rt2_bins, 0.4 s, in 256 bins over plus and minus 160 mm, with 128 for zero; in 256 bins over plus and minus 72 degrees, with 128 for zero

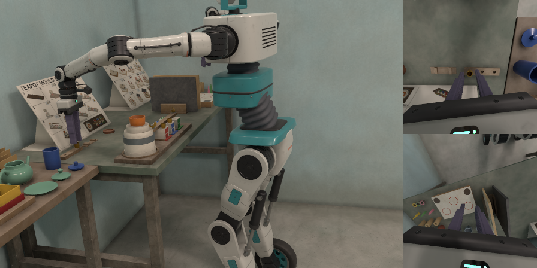R 406 -420 234, 20 -5 -98, 26 97 0, 31. L 604 372 47, -1 0 -100, -34 94 1, 34. Base. Camera -534 1506 496, 44 -85 -29, -90 -44 -6

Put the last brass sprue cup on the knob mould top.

0 128 128 128 128 128 128 193 128 128 117 128 128 128 188 128 128 128
